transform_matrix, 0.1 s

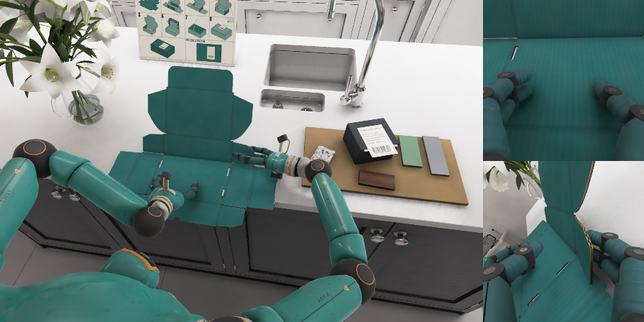R 577 -171 58, 30 94 -18, 71 -35 -62, 51, tips 0 -34 146, 12 33 146, -12 34 147. L 472 10 21, 83 3 -56, -2 -100 -9, 76, tips 0 46 145, 12 -46 146, -12 -48 146. Base. Camera -17 -295 824, 59 13 -80, 15 -99 -5
right matrix: 0.640 0.706 0.304 0.577 -0.063 -0.346 0.936 -0.171 0.766 -0.618 -0.177 0.058; gripper: 0.051; thumb: 0.000 -0.034 0.146; index: 0.012 0.033 0.146; middle: -0.012 0.034 0.147
left matrix: 0.561 -0.022 0.827 0.472 -0.088 -0.996 0.033 0.010 0.823 -0.092 -0.561 0.021; gripper: 0.076; thumb: 0.000 0.046 0.145; index: 0.012 -0.046 0.146; middle: -0.012 -0.048 0.146
base: 0.000 0.000 0.000

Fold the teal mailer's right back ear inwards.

right matrix: 0.645 0.710 0.283 0.553 -0.029 -0.348 0.937 -0.159 0.764 -0.612 -0.204 0.068; gripper: 0.050; middle: -0.012 0.032 0.147
left matrix: 0.573 -0.023 0.820 0.474 -0.094 -0.995 0.037 0.013 0.814 -0.098 -0.572 0.011; thumb: 0.000 0.047 0.146; middle: -0.012 -0.046 0.147
